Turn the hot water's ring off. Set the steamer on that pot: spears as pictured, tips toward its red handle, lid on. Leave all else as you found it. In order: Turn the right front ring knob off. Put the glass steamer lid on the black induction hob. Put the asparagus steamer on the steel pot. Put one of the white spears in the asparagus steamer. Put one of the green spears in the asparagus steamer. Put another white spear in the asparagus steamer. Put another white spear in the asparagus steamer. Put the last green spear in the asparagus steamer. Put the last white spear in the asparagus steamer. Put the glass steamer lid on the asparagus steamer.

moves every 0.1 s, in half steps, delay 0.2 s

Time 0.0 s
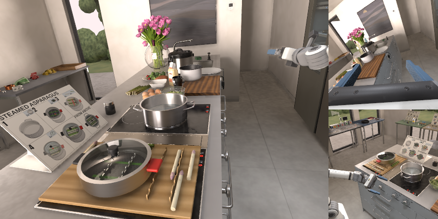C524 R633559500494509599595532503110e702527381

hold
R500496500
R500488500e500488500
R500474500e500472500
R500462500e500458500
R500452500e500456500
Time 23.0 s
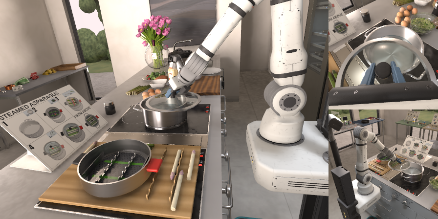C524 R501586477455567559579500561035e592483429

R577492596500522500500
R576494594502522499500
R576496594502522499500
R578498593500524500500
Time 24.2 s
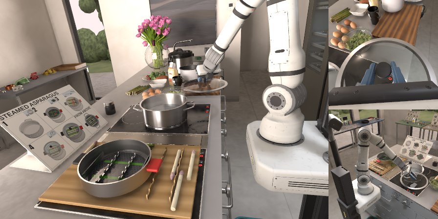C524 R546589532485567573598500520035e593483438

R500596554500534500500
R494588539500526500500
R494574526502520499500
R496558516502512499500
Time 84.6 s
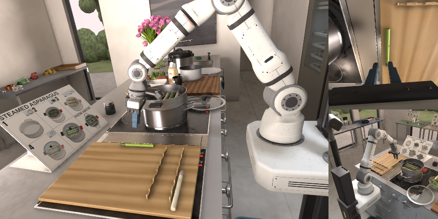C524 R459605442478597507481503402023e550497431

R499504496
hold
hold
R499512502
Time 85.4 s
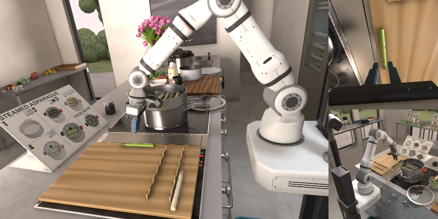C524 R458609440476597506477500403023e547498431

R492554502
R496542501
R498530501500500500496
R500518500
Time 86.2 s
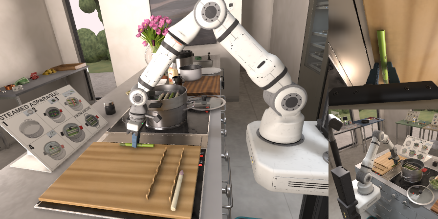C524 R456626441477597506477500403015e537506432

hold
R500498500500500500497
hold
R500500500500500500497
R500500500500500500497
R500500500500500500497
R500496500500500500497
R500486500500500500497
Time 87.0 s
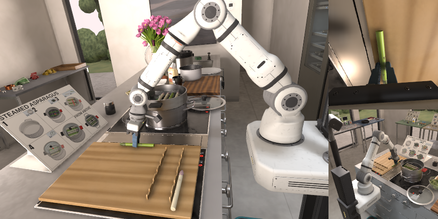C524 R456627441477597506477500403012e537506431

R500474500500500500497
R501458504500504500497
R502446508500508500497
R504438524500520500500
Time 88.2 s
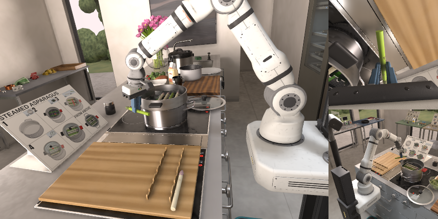C524 R459595460482597516433500426012e551496436

R530458591500556500500
R536476590501558498500
R537490587501558498500
R539502585500558500500
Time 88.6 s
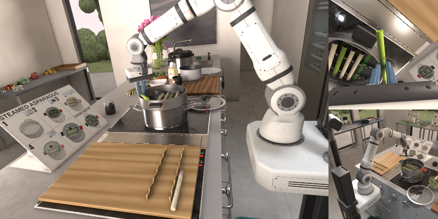C524 R465583479489597521410499457012e555495440

R540508583500556500500
R538512573502550499500
R532510560502542499500
R523508541502530499500
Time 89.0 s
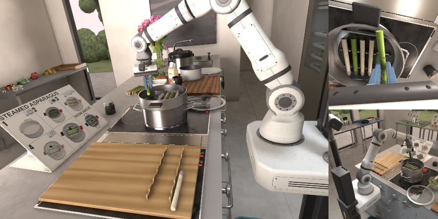C524 R474583498500597523400500501012e554496447

R515506527500520500500
R505502513
R502500506
hold
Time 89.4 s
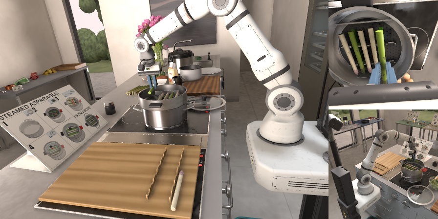C524 R479585506505597523402500521012e554498451

hold
R502510499
R502522499
R502540501
R502552501
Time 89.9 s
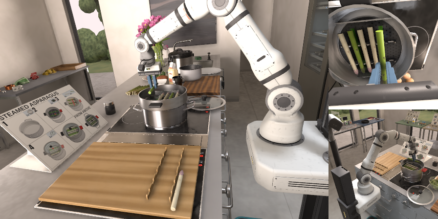C524 R479585507505597523402500521012e553498452

R502552501
R502542499
R502530499
R502524499500500500505
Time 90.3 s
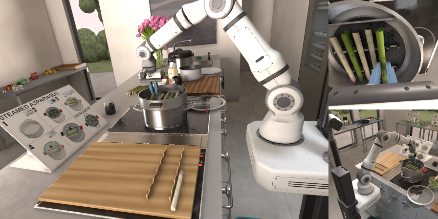C524 R479595507505597523402500521012e551500453

R500514500
hold
hold
hold
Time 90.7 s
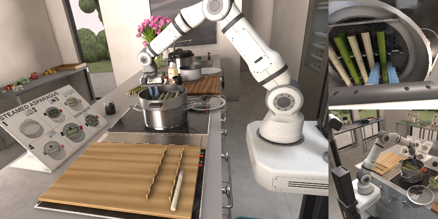C524 R479600507505597523402500521017e549501454

hold
R500486500
R500472500
R501458498
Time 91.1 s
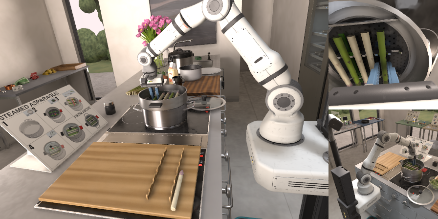C524 R479600507505597523402500521017e549501454

R504454491498500501500
R506456467492500502500
R509462440486500504503
R514466412481500505500
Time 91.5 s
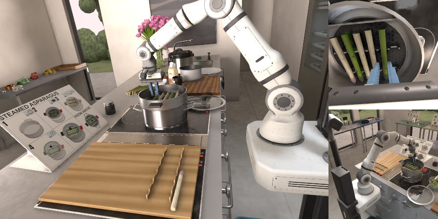C524 R480593506505597523402500521017e552499452

R515468393477498506500
R517476382473498509500
R518484380473498509500
R518496380473498507500
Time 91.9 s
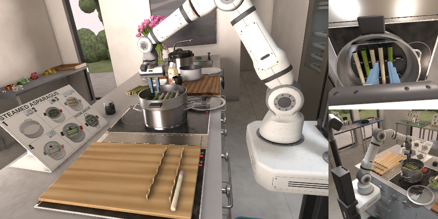C524 R482585490501599511402499521020e559494446

R518504378475498507500
R518512378475498507503
R520516379473500507500
R521522381473500507500
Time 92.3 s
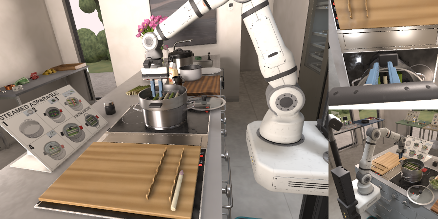C524 R485584465495600493402496520020e568489439

R519528381475500507500
R517532382474500505500
R517532382476500504500
R517534384476500504500
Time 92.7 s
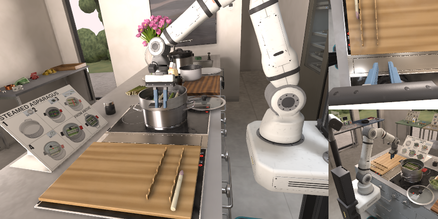C524 R489588440490597476402495520023e573487434

R520534385478502502500
R522536385478502502500
R520536385480502501500
R520536387482502501500
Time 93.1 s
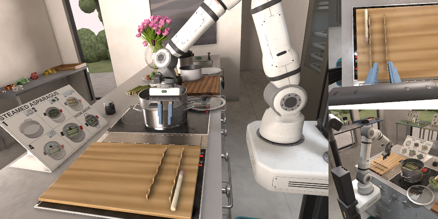C524 R491594419488592463402495521023e573487430

R521536389484502500500
R519534400485502500500
R517530413487502499500
R512522437491502498500
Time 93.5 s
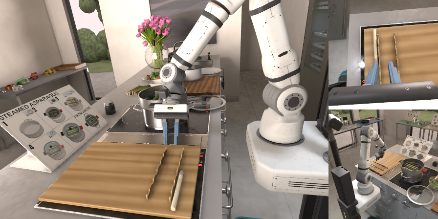C524 R496602393486586450403498523023e570487425

R508514459494502500500
R505508478
hold
hold
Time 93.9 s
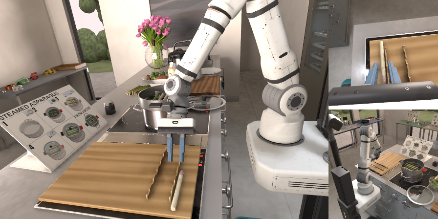C524 R498607379486582445403500524023e566489421

hold
R499512498
R500526492500498500497
R500544484
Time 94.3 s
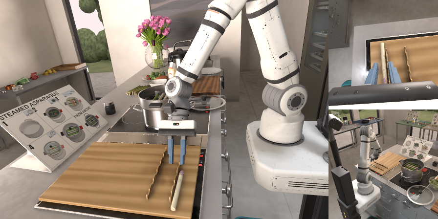C524 R498608378486582444403500524023e566489420

R499556482
R500552485
R499540490
R501528496
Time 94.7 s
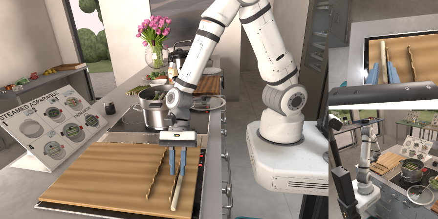C524 R498616375487582444403500523020e559492418

R502524499
R504514499
R508504498
R512498497
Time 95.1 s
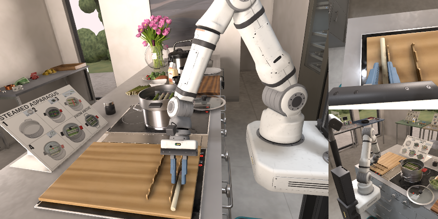C524 R498623374487582444403500523020e553495416

R514498496
R514500496
R512500497
R505504497
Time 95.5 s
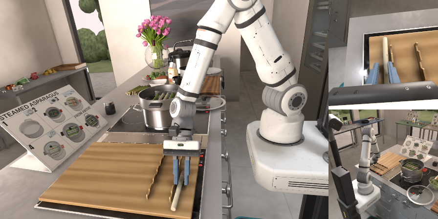C524 R500623373486582444403500524020e554495416

R498508494
R496510493
R496512491
R497508495
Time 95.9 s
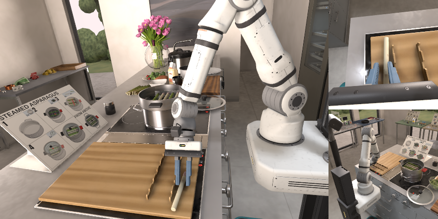C524 R501624372486582444403500524020e554495415

hold
hold
R500498500500500500496
R500500500
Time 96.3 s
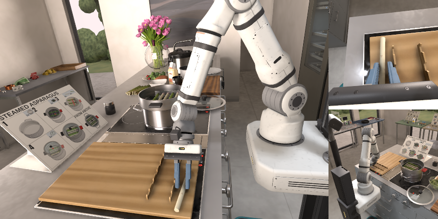C524 R501626371487582444403500523020e552496414

R500500500500500500496
R500502500500500500496
R500500500
R500500500500500500496
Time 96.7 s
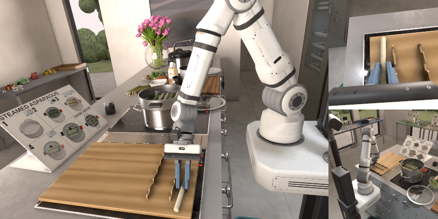C524 R501626371487582444403500523013e552496414

hold
R500500500500500500497
R500500500500500500497
R500500500500500500497
R500500500500500500497
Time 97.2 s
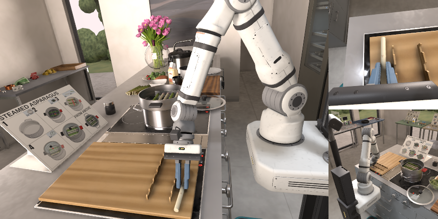C524 R501626371487582444403500523012e552496414

R500500500500500500497
R500500500500500500497
R500500500500500500497
R500500500500500500497
R500500500500500500497
R500500500500500500497
R500500500500500500497
R500498500500500500497
R500486500500500500497
R500472500500500500497
R499460504500500500497
R498454515500500500497
R491452537500500500497
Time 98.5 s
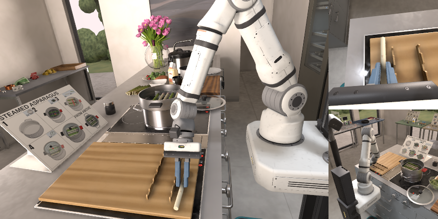C524 R501623371486582444403500524012e554495415

R485450562500498500497
R479448584500498500497
R476448597500500500497
R475448602500500500497
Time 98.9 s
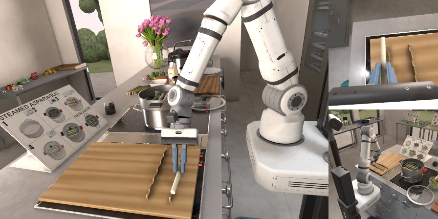C524 R499613378486582444403500523012e562491420

R475448604500500500497
R475450604500500500497
R476450606500500500497
R476452606500498500497
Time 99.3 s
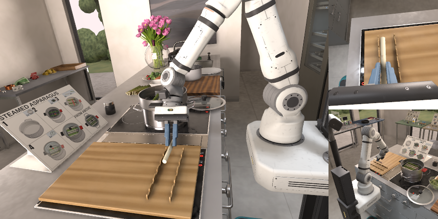C524 R495604396486582444403500523012e567488428

R474454606502498499497
R474458608502500499497
R474460608500500500497
R475462610500500500497
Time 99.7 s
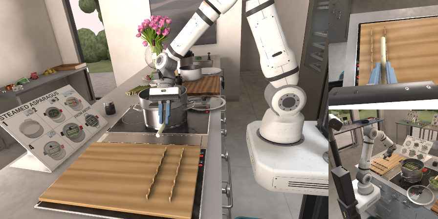C524 R491593418487582444403500523012e569488435

R475466610500500500497
R475470610500500500497
R475476612500498500497
R474480614500498500497
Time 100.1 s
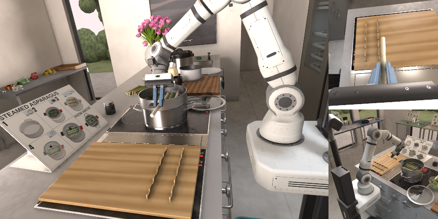C524 R485584444487582444403500523012e566490443

R474486614500500500497
R474492614500500500497
R476498614500500500497
R475506616500500500497
